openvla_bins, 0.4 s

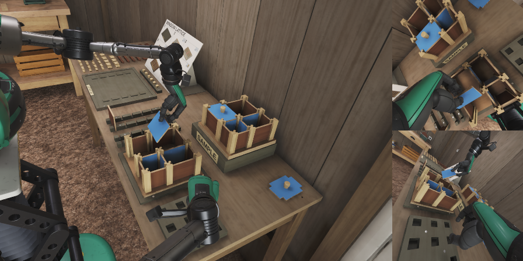R -4 189 725, -5 53 85, 3 -85 53, 19, tips 15 23 125, 15 71 125, 6 43 74, -10 41 66, -21 39 59. L -108 -38 894, -58 77 27, -67 -25 -70, 1, tips 15 -39 124, 24 -55 126, 7 -55 125, -10 -43 56, -22 -42 51. Base. Camera 703, 6 -79 -61

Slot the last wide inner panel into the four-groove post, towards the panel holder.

128 128 128 128 128 128 51 128 128 128 128 128 128 128 128 128 128 128 128 128 128 128 128 132 130 128 128 129 0 128 128 128 128 128 128 128 128 128 128 128 128 128 128 128 128 128 128
